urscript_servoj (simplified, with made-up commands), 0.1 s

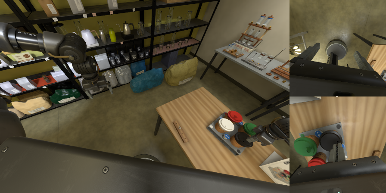R joints 79 82 -103 101 -68 -6 67, 359 -576 174, 0 0 -100, -67 74 0, 3. L joints 116 46 -126 121 -67 7 7, 450 330 312, 0 0 -100, 44 -90 0, 110. Torso joints 888. Base. Camera 124 12 776, 60 9 -80, 15 -99 0
right: servoj([1.3874, 1.4267, -1.7943, 1.7655, -1.1804, -0.1025, 1.1617])
right: rq_move(248)
left: servoj([2.0309, 0.8071, -2.1916, 2.1131, -1.1718, 0.1281, 0.1192])
left: rq_move(0)
set_torso([0.888])
set_base([0.000, 0.000, 0.0000])

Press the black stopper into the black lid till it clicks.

right: servoj([1.3457, 1.4127, -1.8094, 1.7431, -1.1173, -0.1126, 1.1405])
right: rq_move(255)
left: servoj([2.0302, 0.8066, -2.1918, 2.1109, -1.1715, 0.1286, 0.1177])
